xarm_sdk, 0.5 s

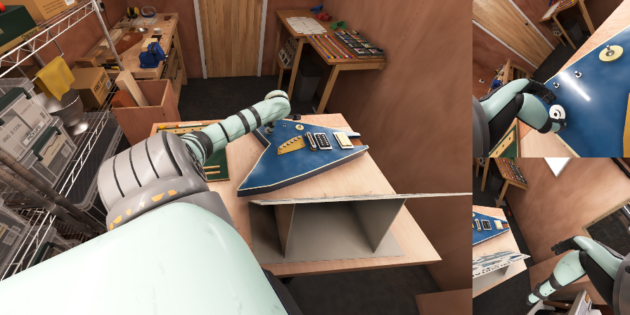R 340 38 574, 0 0 -100, 100 0 0, 81, tips 13 -10 103, 18 89 104, 3 90 105. L 461 556 59, 0 0 -100, -42 -91 1, 40, tips 13 -13 104, 20 -66 105, 5 -67 105. Base. Head 60 49. Camera 32 70 605, 32 57 -75, 87 -50 0
right.set_servo_cartesian([340.1, 38.4, 573.5, -179.9, 0.1, 90.1])
right.set_gripper_position(850)
right.move_thumb(12.6, -10.4, 103.3)
right.move_index(17.8, 89.0, 104.3)
right.move_middle(3.4, 89.6, 105.3)
left.set_servo_cartesian([460.7, 556.2, 58.9, 179.7, 0.0, -25.0])
left.set_gripper_position(426)
left.move_thumb(12.9, -13.3, 104.3)
left.move_index(19.6, -66.0, 105.4)
left.move_middle(5.4, -66.6, 105.2)
base.move(0.0, 0.0, 0.0)
head.move(60.3, 48.7)

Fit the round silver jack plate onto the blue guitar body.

right.set_servo_cartesian([340.1, 38.3, 573.6, -180.0, 0.0, 90.1])
right.move_thumb(12.6, -10.3, 103.3)
left.set_servo_cartesian([459.8, 556.7, 106.3, 179.7, 0.1, -25.0])
left.set_gripper_position(414)
left.move_thumb(12.8, -13.5, 104.3)
left.move_index(19.6, -64.9, 105.4)
left.move_middle(5.4, -66.0, 105.2)
head.move(60.1, 48.6)
